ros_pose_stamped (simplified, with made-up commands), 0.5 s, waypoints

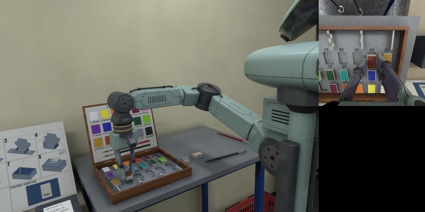R 532 390 50, 0 0 -100, -12 99 0, 24. Base. Camera -176 548 422, 90 -38 -20, -40 -92 -6
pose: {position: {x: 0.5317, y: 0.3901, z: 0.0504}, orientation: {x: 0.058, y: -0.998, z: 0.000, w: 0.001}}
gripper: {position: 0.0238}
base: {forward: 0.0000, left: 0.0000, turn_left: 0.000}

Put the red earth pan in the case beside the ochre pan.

pose: {position: {x: 0.5310, y: 0.3897, z: 0.0379}, orientation: {x: 0.059, y: -0.998, z: 0.000, w: 0.001}}
gripper: {position: 0.0140}
